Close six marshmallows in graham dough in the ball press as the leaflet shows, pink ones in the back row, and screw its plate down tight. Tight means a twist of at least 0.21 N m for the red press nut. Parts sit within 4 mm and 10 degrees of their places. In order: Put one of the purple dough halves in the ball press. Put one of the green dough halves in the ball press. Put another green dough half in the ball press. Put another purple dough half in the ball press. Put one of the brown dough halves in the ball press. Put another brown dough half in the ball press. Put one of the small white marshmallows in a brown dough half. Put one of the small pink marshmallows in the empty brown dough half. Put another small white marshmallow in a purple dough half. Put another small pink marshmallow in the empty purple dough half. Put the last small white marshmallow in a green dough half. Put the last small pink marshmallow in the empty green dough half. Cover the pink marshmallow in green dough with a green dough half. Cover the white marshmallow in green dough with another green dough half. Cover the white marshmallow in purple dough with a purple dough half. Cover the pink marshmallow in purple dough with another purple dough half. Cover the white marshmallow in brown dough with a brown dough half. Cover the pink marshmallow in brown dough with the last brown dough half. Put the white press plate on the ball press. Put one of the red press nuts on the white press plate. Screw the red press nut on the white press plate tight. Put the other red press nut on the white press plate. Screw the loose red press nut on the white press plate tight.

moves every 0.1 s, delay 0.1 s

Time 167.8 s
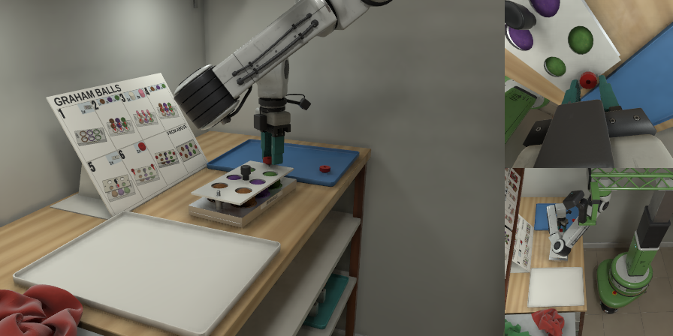C519 R513598542500600500452500588037e479543467

R495500497
R493501496
R495501497
hold
hold
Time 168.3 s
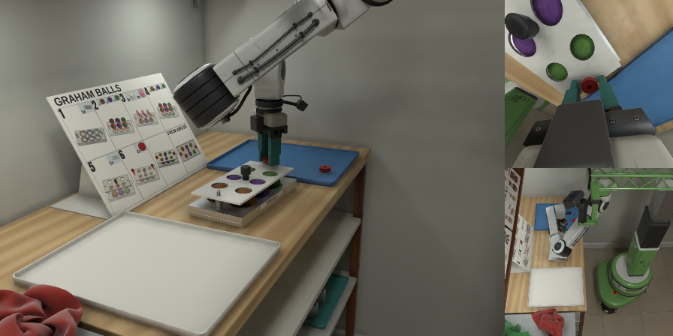C519 R511599541500600500452500588037e479542465

R500499500500500500462
hold
hold
hold
R501500500
hold
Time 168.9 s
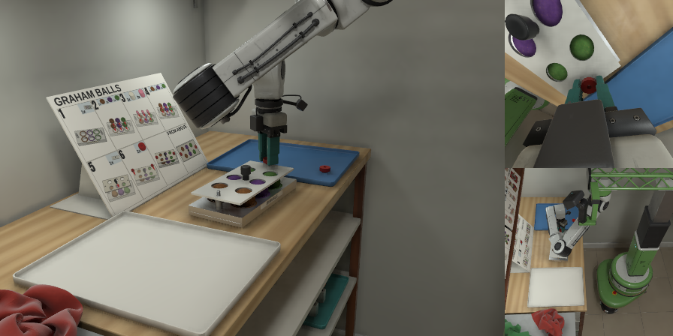C519 R510599541500600500452500588028e479542465

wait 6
R501500500500524500500
R501500500500549500500e477469510
R501500500500560500500
R501500500500561500500
R501500500500561500500e479463518
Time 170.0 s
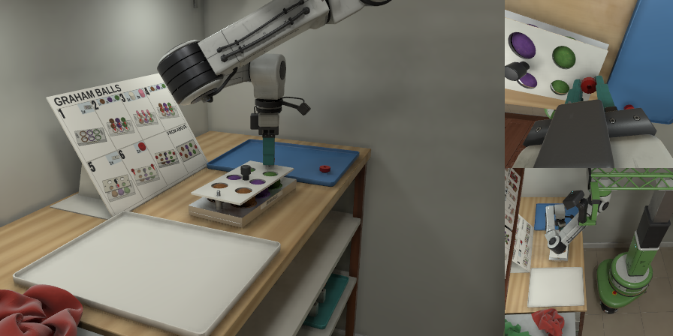C519 R510599541500600500517500599028e472532468

R500500500500561500500
R500500500500560500500
R500500500500560500500e486465522
R500500500500560500500
R500500500500561500500
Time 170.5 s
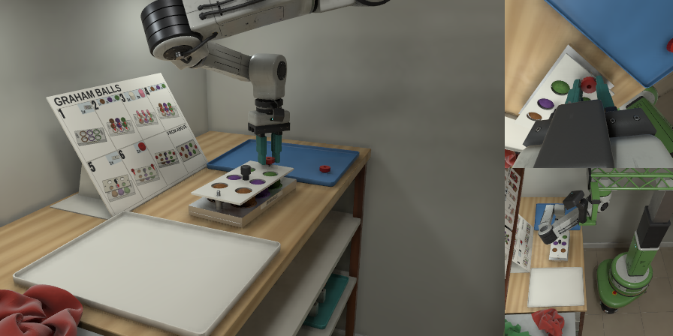C519 R510599541500600500596500529028e463513479

R501500500500561500500e493467527
R501500500500560500500
R501500500500560500500
R501500500500561500500e500472528
R501500500500561500500
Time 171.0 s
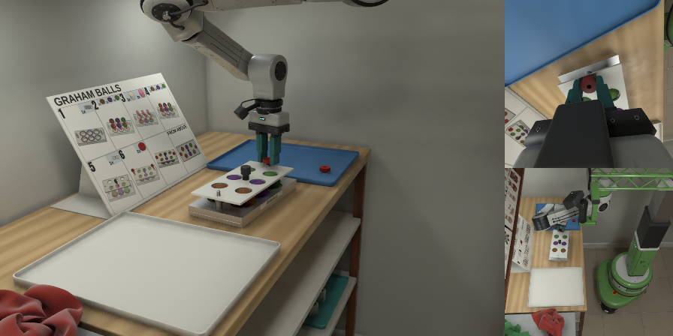C519 R510599541500600500568500427028e460497492

R501500500500560500500
R501500500500560500500e505474530
R501500500500561500500
R501500500500561500500e510474534
R501500500500561500500
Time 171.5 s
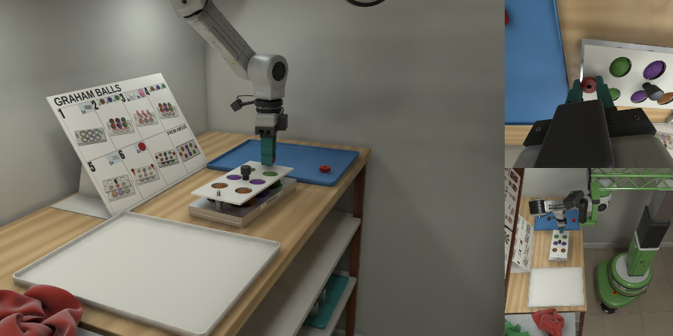C519 R510599541500600500465500406028e462482508

R501500500500560500500
R501500499500560500500
R501500499500561500500e512486524
R501500499500557500514e506494511
R501500499500537500510e500501500
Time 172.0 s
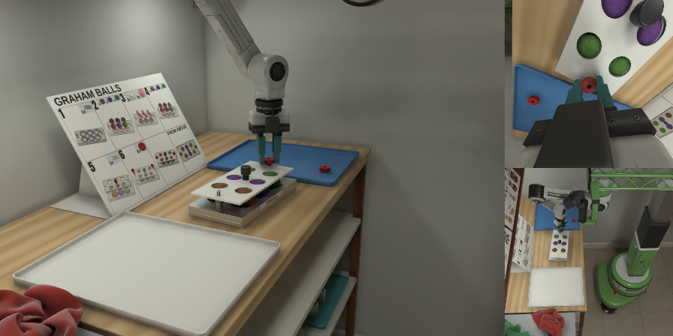C519 R510599541500600500401500490028e469471524

R501500499500512500500e496505493
R500500500500480500500
R499500500500454500500
R500500500500441500500
R500500500500439500500
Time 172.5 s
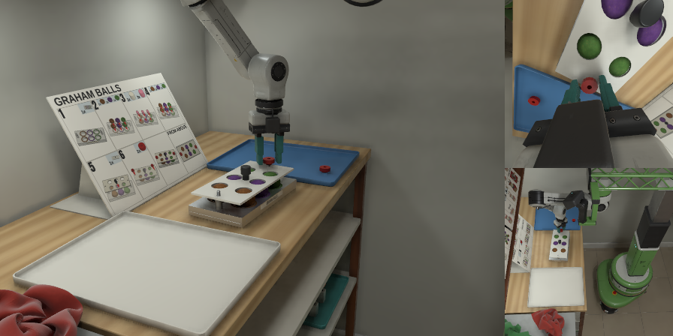C519 R511599541500600500405500469038e466475517

R500500500500440500500
R500500500500440501500e493527471
R500500500500439501500
R500500500500439500500e497528471
R500500500500440500500
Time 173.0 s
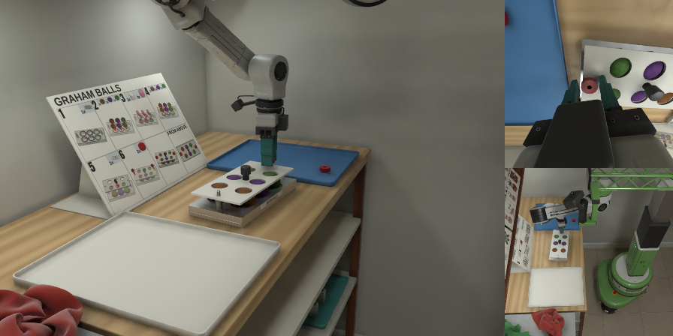C519 R511599541500600500486500401038e460489500

R500500500500440500500
R500500500500439501500e502529474
R500500499500439501500
R501500500500440500500
R501500500500440500500e508531478
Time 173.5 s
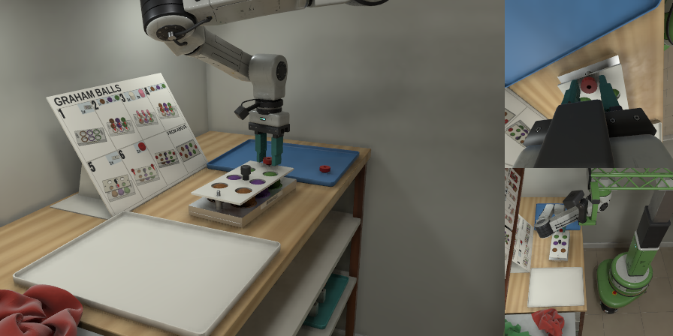C519 R510599541500600500583500444038e461505485

R500500500500439500500
R500500500500439500500
R500500500500440500500e515534480
R500500500500440501500
R500500500500439501500
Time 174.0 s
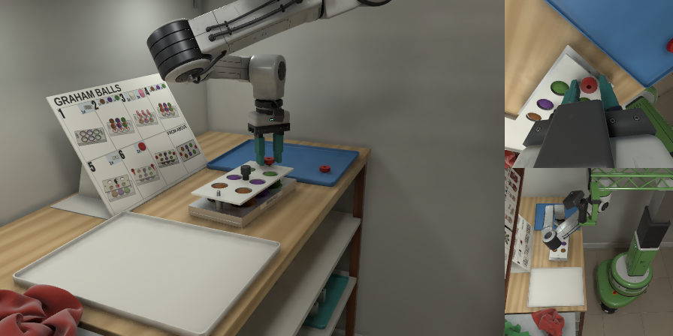C519 R510599541500600500587500549038e467523473

R500500500500439500500e522535484
R500500500500440500500
R500500500500440500500
R501500500500440500500e530537490
R501500500500443500462
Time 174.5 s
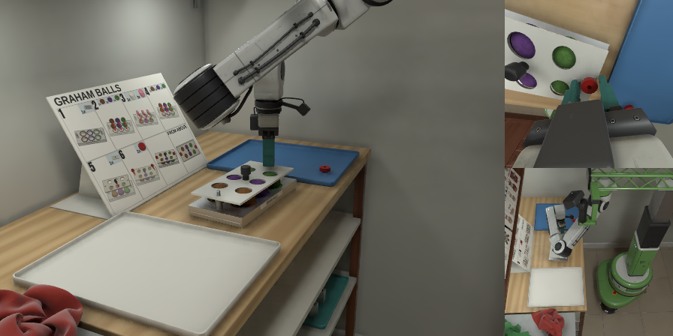C519 R510599541500600500494500600038e479542464

R500500500500462500500e516517496
R500499500500484501500
R500500500500496501500
Re497497501
hold
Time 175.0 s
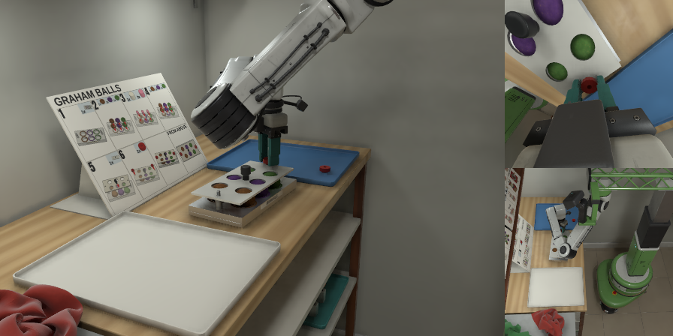C519 R511599541500600501450499587029e487551462

hold
hold
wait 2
R500500500499525500500
R500500500499550500500
R500500500500560500500
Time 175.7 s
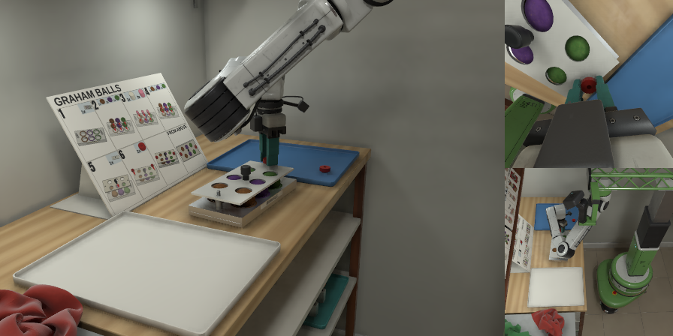C519 R511599541500600500473500596029e484548463

R500500500500560500500e471462513
R500500500500561500500
R500500500500561500500
R500500500500561500500e479463520
R500500500500561500500
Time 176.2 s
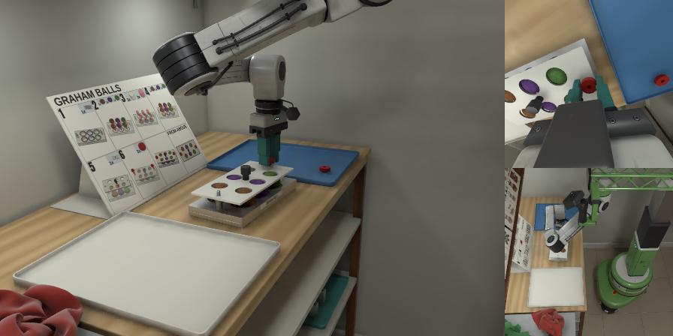C519 R511599541501600500574499567028e470529470

R500500500500560501500
R500500500500560501500e487466523
R501500500500561500500
R501500500500561500500
R501500500500561500500e493468526
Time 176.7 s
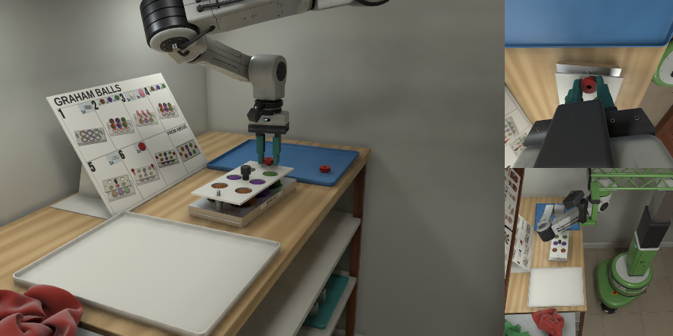C519 R510599541500600500593500464028e462510482

R501500500500560500500
R501500500500560500500e497468529
R501500500500561500500
R501500500500561500500
R501500500500561500500
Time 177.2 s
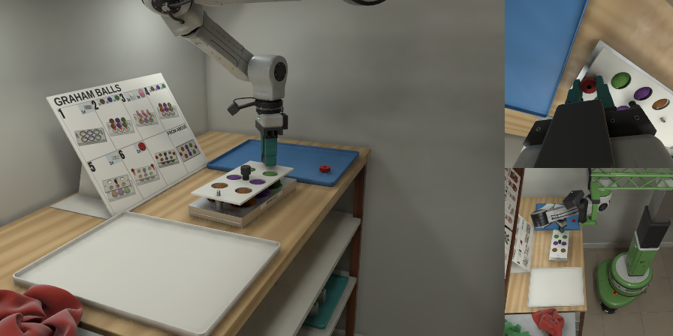C519 R510599541500600500509500400028e460493496

R501500500500561500500e505474530
R501500500500560500500e507473532
R501500500500560500500
R501500500500561500500e512476534
R501500500500561500500
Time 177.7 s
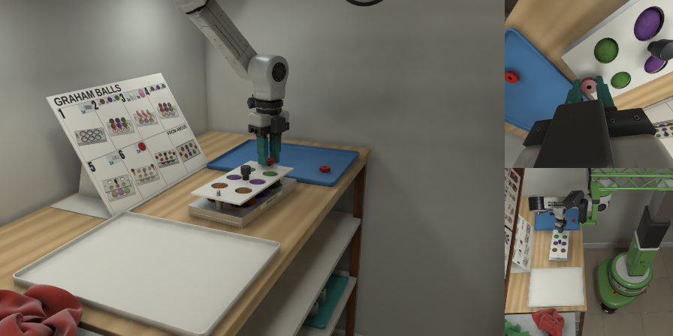C519 R510599541500600500415500448028e463479512

R501500500500557500515
R501500500500537500509
R501500500500512500500e500499501
R501500500500480500500
R501500500500454500500
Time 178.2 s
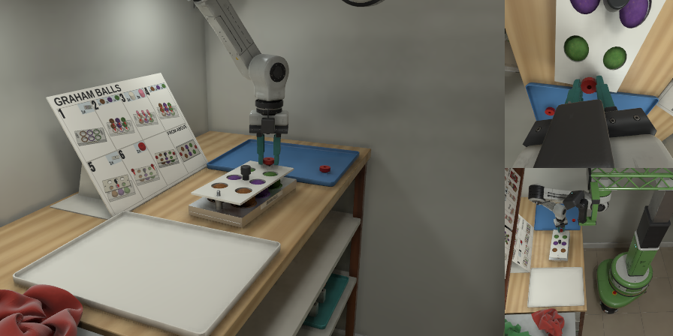C519 R510599541500600500400500508030e469472523

R499500500500441500500
R499499500501439500500
R500499500500439500500e490524467
R500500500500439500500
R500500500500439501500
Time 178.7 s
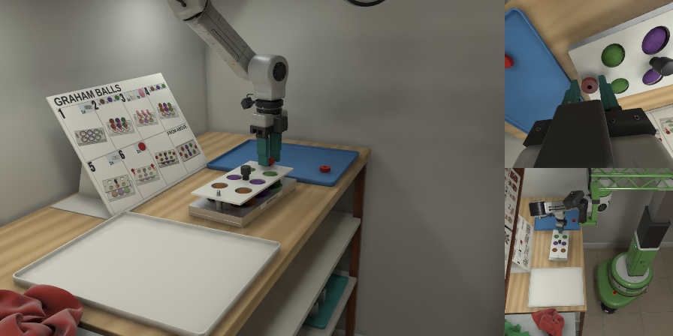C519 R511599541500600500445500417037e462484506

R500500499500440501500e497527473
R500500500500440500500
R500500500500439500500
R500500500500439500500
R500500500500440500500e505530475
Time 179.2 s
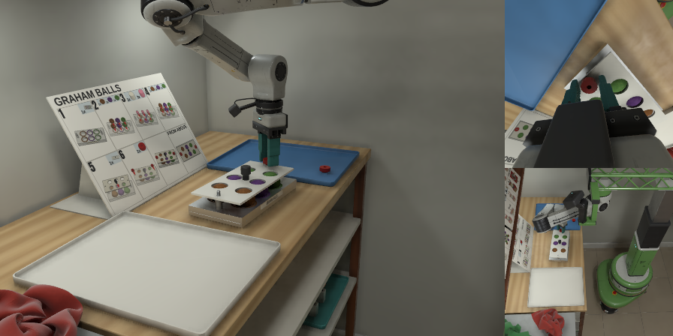C519 R511599541500600500551500414037e460499491

R500500500500440501500
R500500500500440501500
R501500500500439500500e511533478
R500500500500439500500
R500500500500440500500
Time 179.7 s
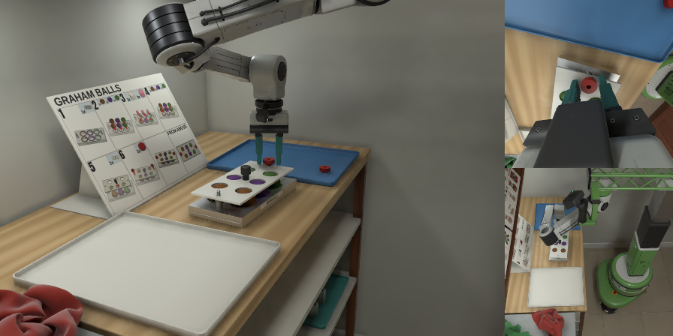C519 R511599541500600500600500507037e464516478

R500500500500440500500e517535481
R500500500500439500500
R500500500500439500500
R501500500500440500500e525535486
R501500500500440501500
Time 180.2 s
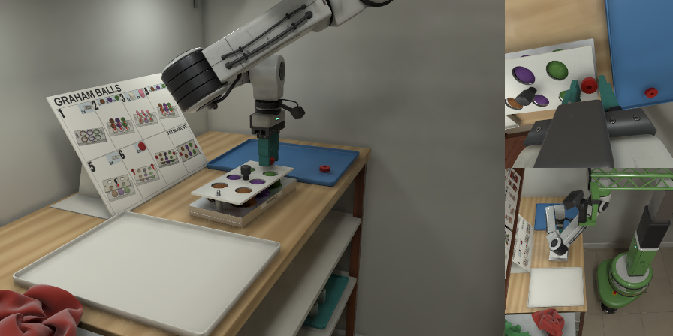C519 R511599541501600500538500593037e474535467

R500500500500439501500
R500500500500443500462e530533492
R500500500500463500500e516517497
R500500500500484500500e502502500
hold
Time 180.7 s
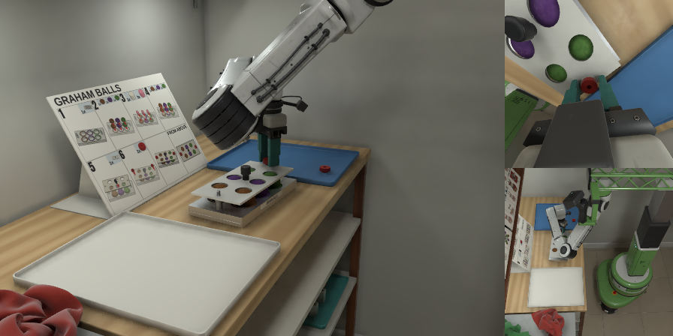C519 R510599541500600500452500588037e487551462

hold
R501500500500500500500
hold
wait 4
R501500500500525500500
R501500500500550500500e472469508
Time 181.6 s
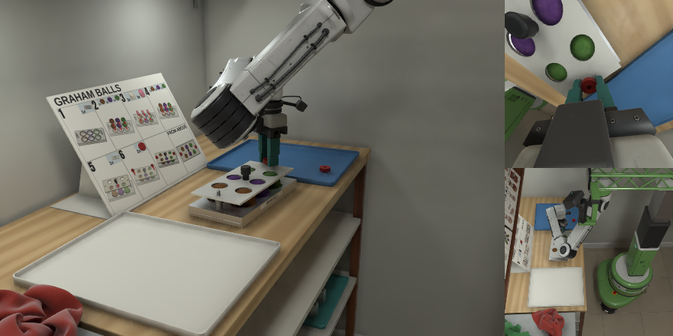C519 R510599541500600500450500587029e487551462

R501500500500560500500
R501500500500561500500
R501500500500561500500e473462516
R501500500500560500500
R501500500500560500500
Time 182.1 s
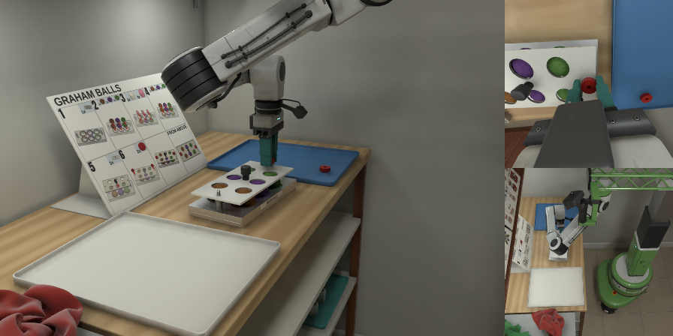C519 R510599541500600500548500588029e472533468

R501500500500561500500e481464521
R501500500500561500500
R501500500500560500500
R501500500500560500500e489466525
R501500500500561500500
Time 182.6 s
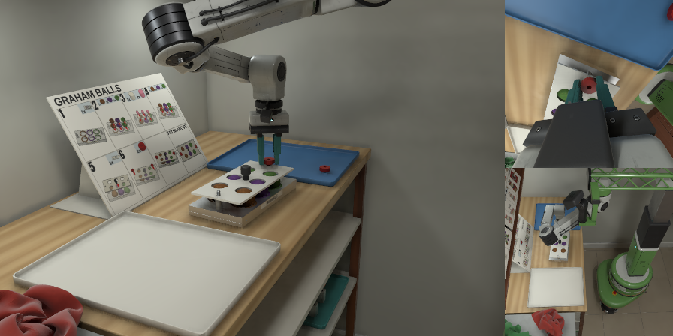C519 R510600541500600500600500496029e463514479

R501500500500561500500
R501500500500561500500e495469527
R501500500500561500500
R501500500500560500500
R501500500500560500500e501472529
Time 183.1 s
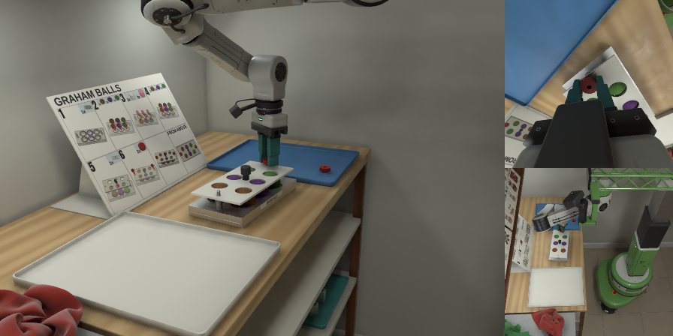C519 R510600541500600500541500409029e460497493

R501500500500561500500
R501500500500561500500
R501500500500561500500e506473530
R501500500500561500500
R501500500500560500500e512474535
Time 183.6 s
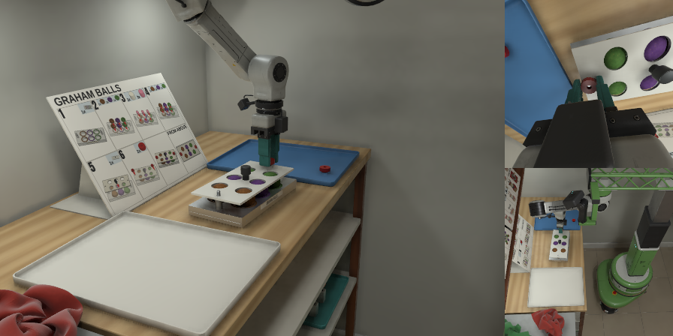C519 R510600541500600500436500423029e462483508

R501500500500560500500
R501500500500557500515
R501500500500538500509e509489518
R501500500500513500500e500501500
R501500500500480500500
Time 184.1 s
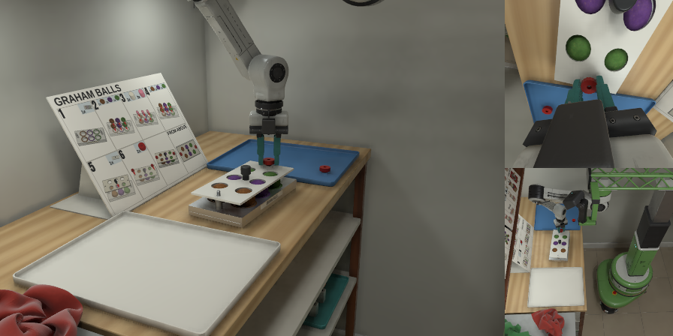C519 R510600541500600500400500510029e469471524

R500500500500453500500
R499499500500441500500
R499499500500439500500e488523466
R500500500500439500500
R500500500500439501500
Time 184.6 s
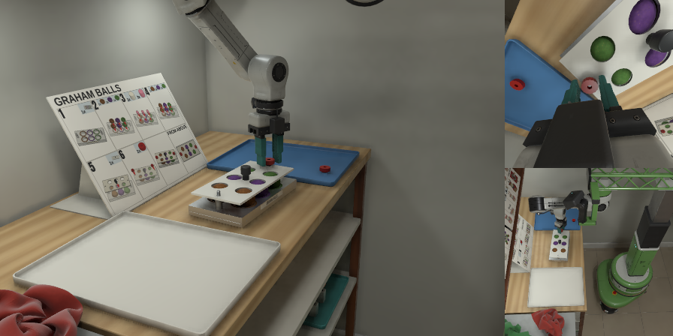C519 R511599541500600500421500439038e463481510

R500500500500440501500
R500500500500440500500e497527472
R500500500500440500500
R500500500500439500500
R500500500500439500500
